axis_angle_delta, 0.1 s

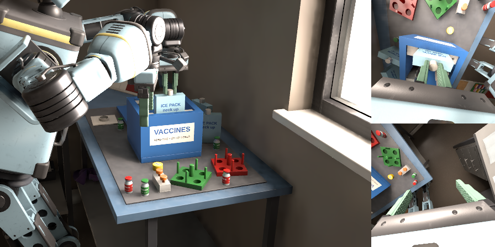R 302 -371 320, 0 0 -100, -25 -97 0, 110. L 443 29 253, 0 0 -100, -100 -9 0, 21. Base. Camera 137 -1450 715, 22 91 -36, 97 -23 3

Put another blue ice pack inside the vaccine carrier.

right position: 0.0 0.0 0.0
left position: 0.0 0.0 -4.1; gripper: 1.0
